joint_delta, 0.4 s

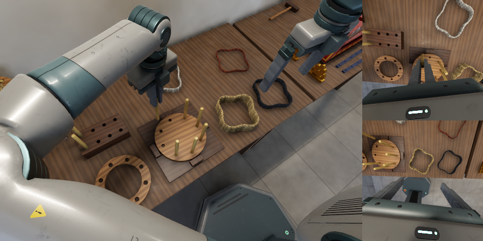R joints 107 25 -78 120 -67 98 -81, 438 -58 302, 0 0 -100, 0 -100 0, 128. L joints 110 45 -110 106 102 -81 78, 591 258 177, 0 1 -100, 34 -94 -1, 11. Torso joints 667. Base. Camera 267 362 701, 39 -24 -89, -45 -89 5

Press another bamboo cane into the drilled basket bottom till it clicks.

R500500500500500500500500 L489463512523499512561489 B500500500
